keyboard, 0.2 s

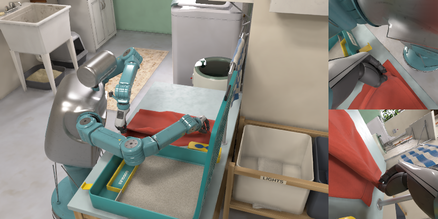R 173 1030 1262, 41 90 15, 30 -29 91, 0, tips 15 44 122, 22 57 125, 4 54 124. L -247 1028 1312, 14 89 43, 29 -45 85, 0, tips 12 -45 121, 20 -55 124, 4 -55 124. Base. Camera 1893, -2 57 82, 100 4 0

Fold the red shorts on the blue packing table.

R> a3 f11 s5 L> a4 f17 s11 i1
